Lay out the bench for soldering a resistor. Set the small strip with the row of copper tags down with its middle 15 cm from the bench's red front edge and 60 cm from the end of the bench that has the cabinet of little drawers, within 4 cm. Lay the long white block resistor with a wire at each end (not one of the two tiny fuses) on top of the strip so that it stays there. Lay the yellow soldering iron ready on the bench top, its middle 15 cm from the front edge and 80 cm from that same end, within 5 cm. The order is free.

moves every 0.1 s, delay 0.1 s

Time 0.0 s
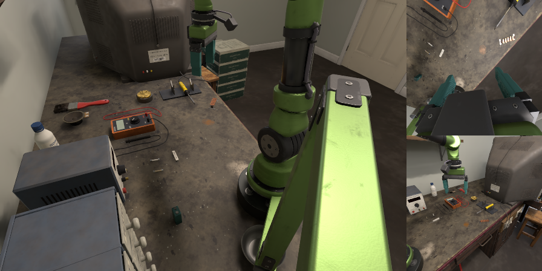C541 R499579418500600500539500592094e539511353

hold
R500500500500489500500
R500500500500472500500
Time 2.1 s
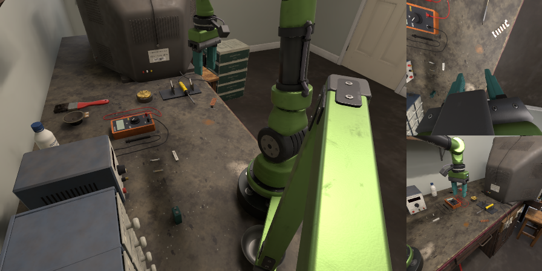C541 R500585424500600500572500569048e537511356

R507525529500517500500
R507525528500518500500
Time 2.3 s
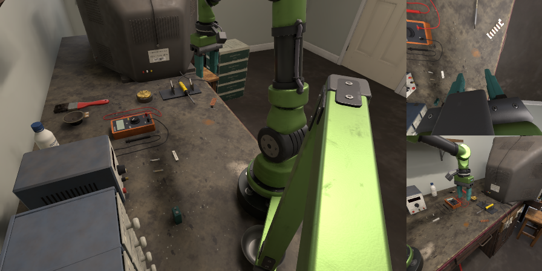C541 R501590430500600499581500559048e534513361

R508526528501518500500
R507526528501518500500
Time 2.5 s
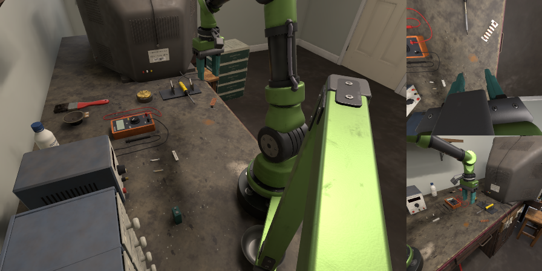C541 R503596437500600499588500547048e531515367

R507525528501518500500
R507525529501518500500
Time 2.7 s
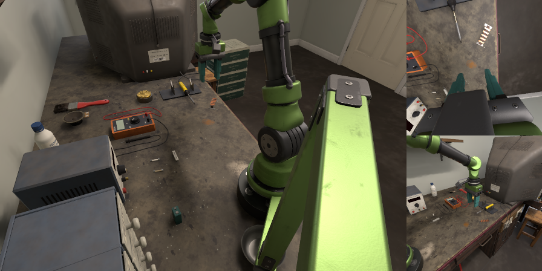C541 R504602443500600500594500535048e529517373

R507525528500518501500
R507526527500517501500
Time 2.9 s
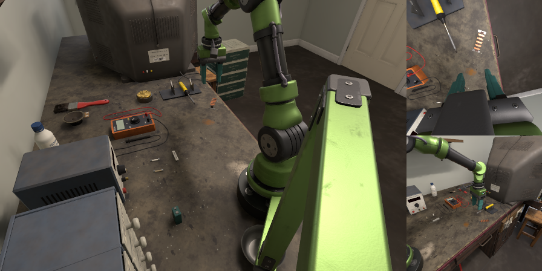C541 R506607449500600500598500521048e527520378

R507527526501518500500
R506529524501518500500
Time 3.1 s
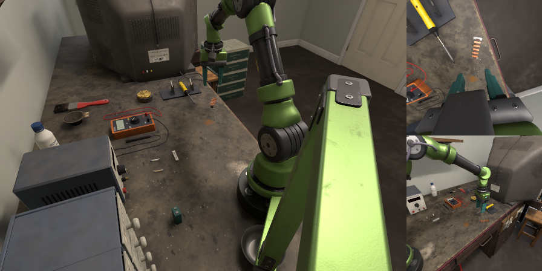C541 R507613455500600499600500508048e525524384

R505532519500518500500
R503534514500517500500e496518520
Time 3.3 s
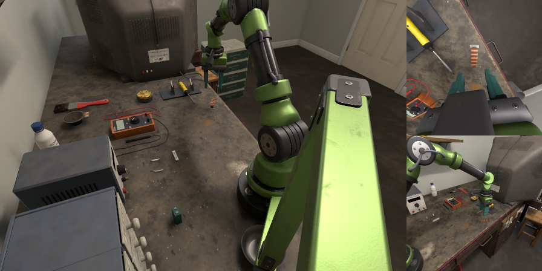C541 R509620460500600500600500494048e523529390

R502531507501512500500
R501525502501507500500
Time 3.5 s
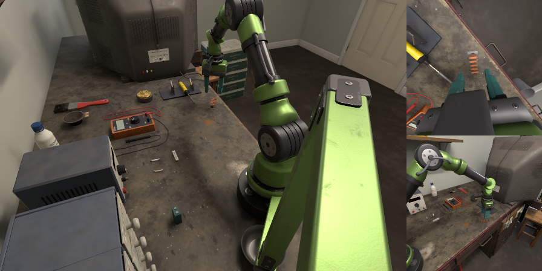C541 R509627463500600499598500482048e522533394

R500514500500504500500
R499504500500501500500
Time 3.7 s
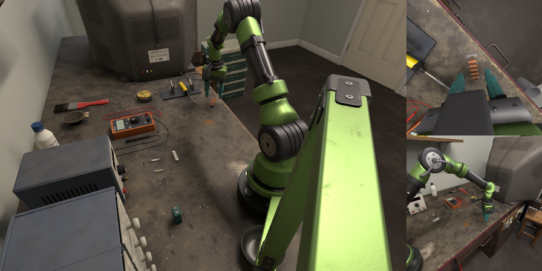C541 R509632463500600500597500478048e521535396

hold
hold
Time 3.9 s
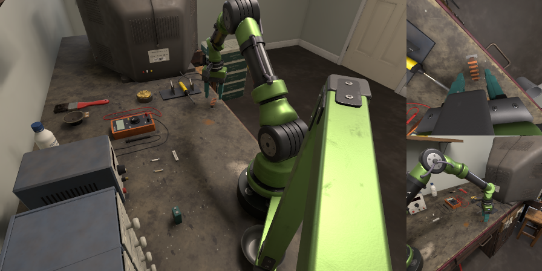C541 R509632463500600500597500477048e521536397

R500511500500499500500
R500521501500498500500
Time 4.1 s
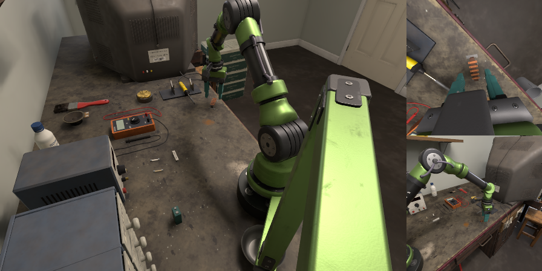C541 R509632463500600500597500478048e521536396

R500521501
R500514501
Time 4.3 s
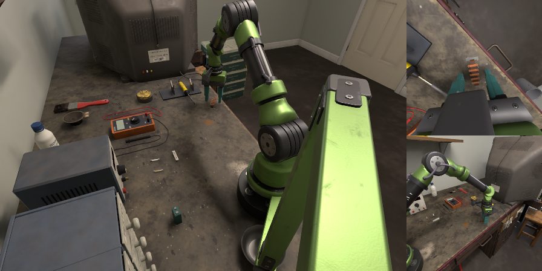C541 R509637463500600500598500479048e521538398

R501508501
hold
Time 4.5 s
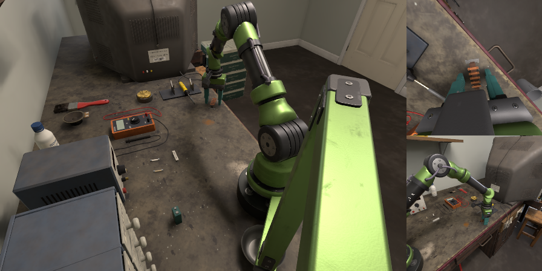C541 R509640463500600500598500479048e520539399

R500500500
R500499500500500500460
R500500500500500500460
R500500500500500500460
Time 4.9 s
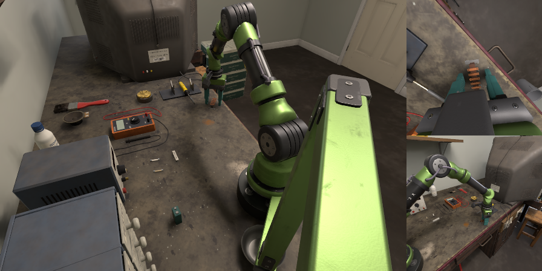C541 R509641463500600500598500479048e520540400

hold
hold
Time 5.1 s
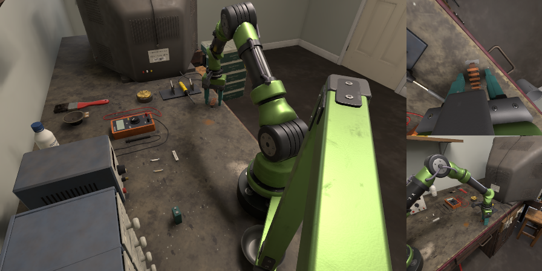C541 R509641463500600500598500479048e520540400

R500500500500500500465
hold
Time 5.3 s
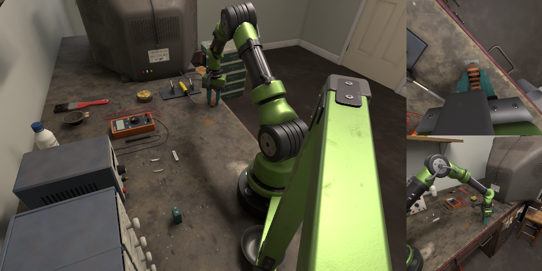C541 R509641463500600500598500479022e520540400

hold
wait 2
R500485496500498500500
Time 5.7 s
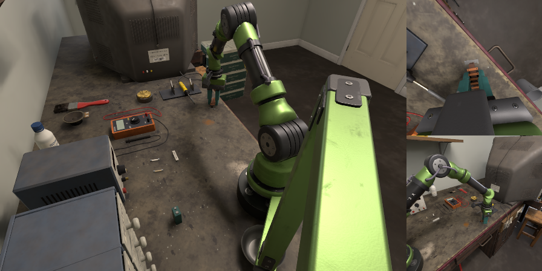C541 R509641463500600500598500479022e520540400

R500472489500495500500
R500474473500492500500
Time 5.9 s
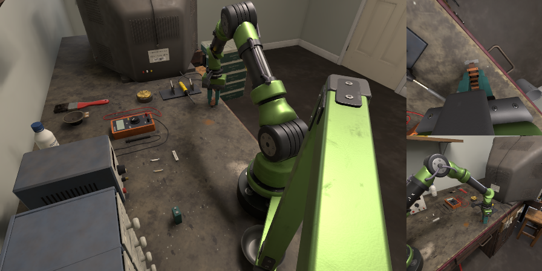C541 R509638463500600500598500480022e521538399

R500484455500489500500
R501492447500487500500
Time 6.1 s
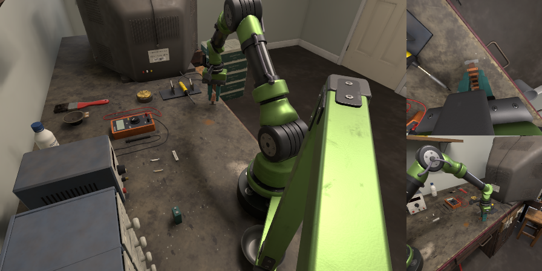C541 R509632457500600500599500486022e522532393

R501497445499487500500
R500500444499487500500
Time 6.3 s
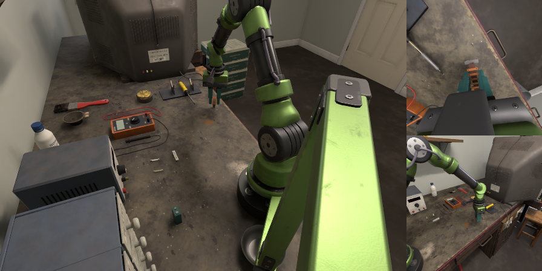C541 R510630446500600501600500496022e524525385

R500500444499487499500
R501500444499486499500
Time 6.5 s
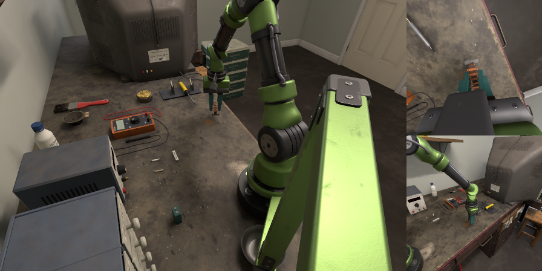C541 R510630434499600501600501505022e526520378

R501500445499486500500
R500502448499488500500
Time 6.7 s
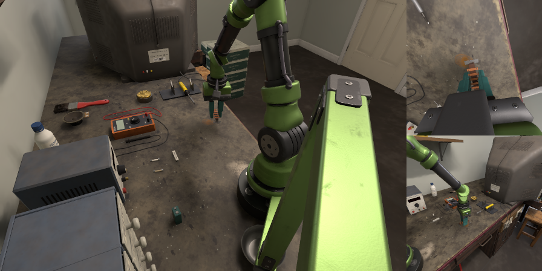C541 R510630421500600500599500516022e529516371

R500504452500489500500
R500509460500490500500
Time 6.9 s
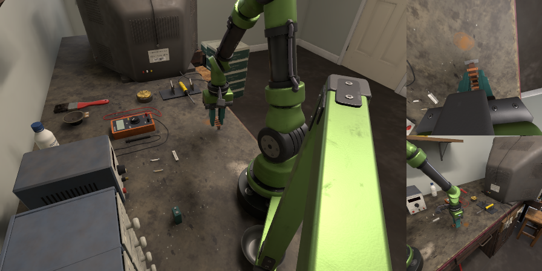C541 R510630410500600500597500525022e531514364

R501514469499492500500
R500518481499495500500
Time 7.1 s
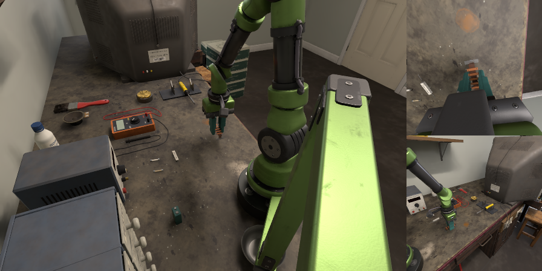C541 R511632401500600501594500533022e533512360

R500519491500497500500
R500515497
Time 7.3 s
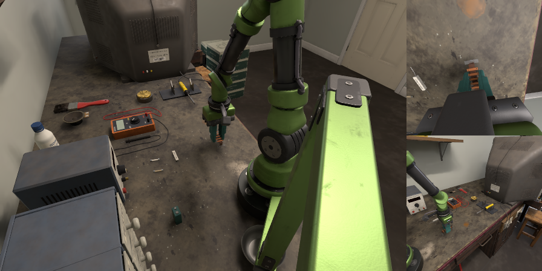C541 R511636396500600500593500537022e532513360

R500509499
R500504500
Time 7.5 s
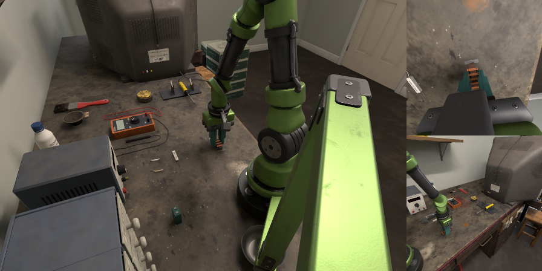C541 R511640395500600500593500538022e530514363

hold
hold
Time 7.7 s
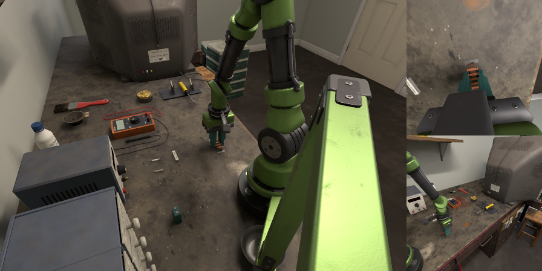C541 R511641395500600500593500538022e529514364

R500500501500500500516
hold
hold
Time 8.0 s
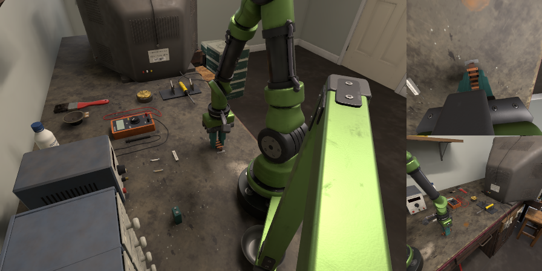C541 R511641395500600500593500538022e529514364

hold
hold
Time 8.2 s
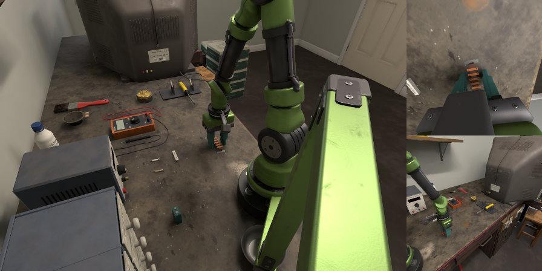C541 R511641396500600500593500538038e529514364

hold
R499497499500500500491
R497486498
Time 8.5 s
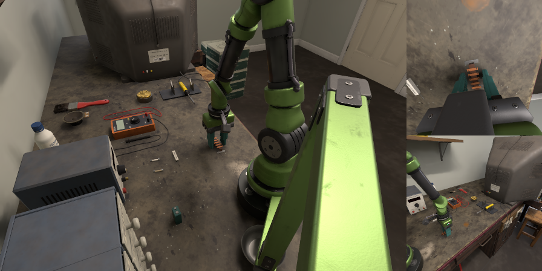C541 R511641395500600500593500538038e529514364

R491476496
R477477491500499500500
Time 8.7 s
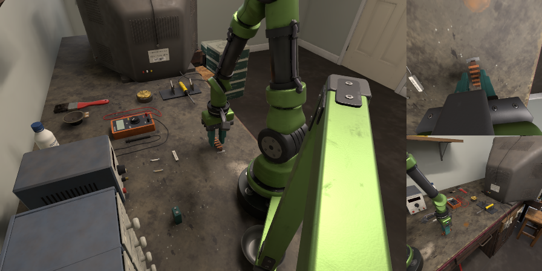C541 R510637395500600500593500538029e531513362

R463484484500498500500
R455492480500498500500
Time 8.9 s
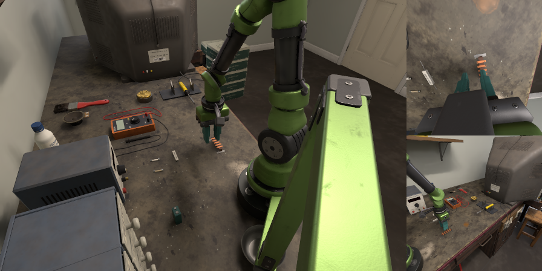C541 R504632392500600500592500539029e533512357

R453498479499498500500
R454501480499498500500
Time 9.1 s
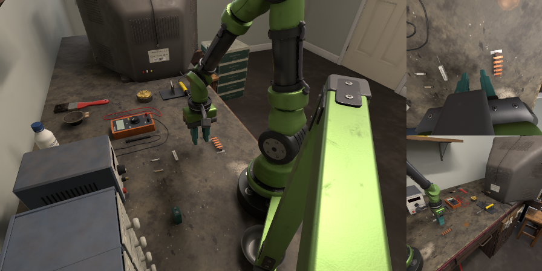C541 R493631388500600500592500540029e531512355

R458502482
R468505486500499501500
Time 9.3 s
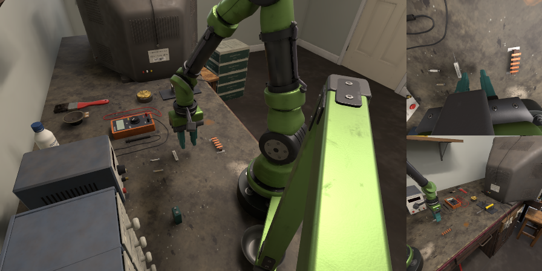C541 R484631383500600500591500541029e526513356

R479508491
R490506496
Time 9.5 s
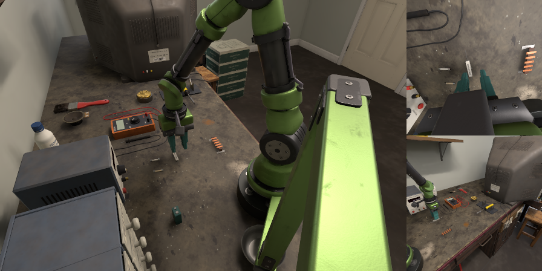C541 R477632381500600500591500542029e522514357

R497502499
hold
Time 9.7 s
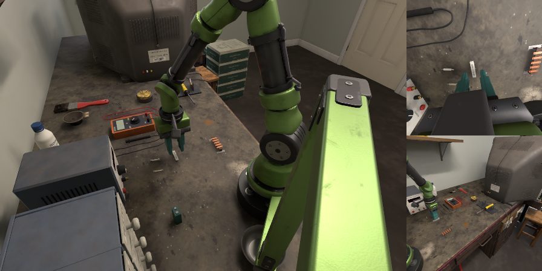C541 R476633380500600500591500542029e520515358

hold
R498509501500502500500
R497518502500503500500
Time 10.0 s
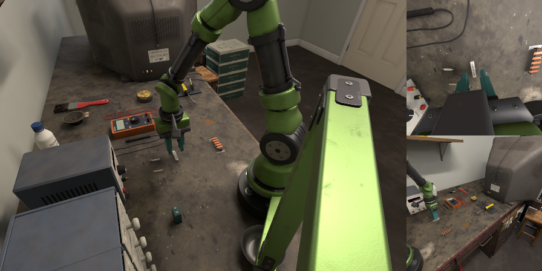C541 R476634380500600500591500541029e520515358

R498519501500502500500
R499514501
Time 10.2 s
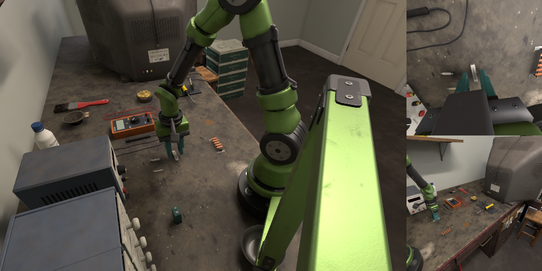C541 R475638380500600500592500539029e516517359

R500507500
R500502500
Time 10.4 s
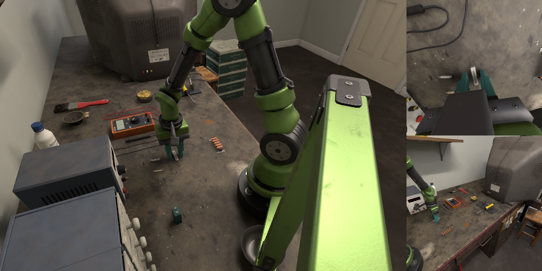C541 R475641381500600500592500539029e514518361

hold
R500500500500500500472
hold
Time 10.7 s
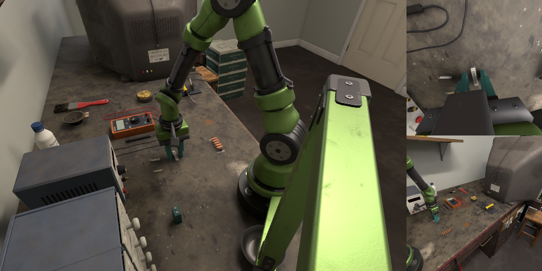C541 R475641380500600500592500539029e513519361

hold
hold
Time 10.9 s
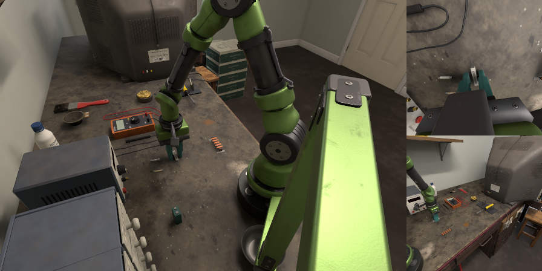C541 R475641380500600500592500539015e513519361

hold
hold
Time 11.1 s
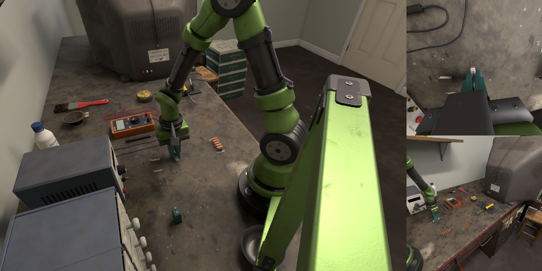C541 R475641380500600500592500539009e513518361

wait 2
R503486502
R509474504
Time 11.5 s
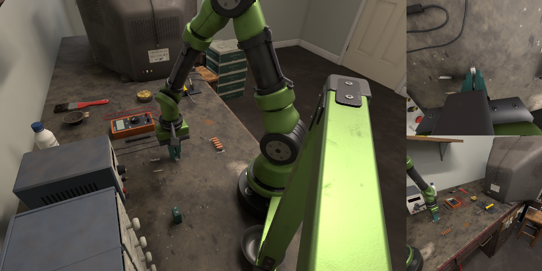C541 R475640380500600500592500539009e513518361

R523475509
R538483515
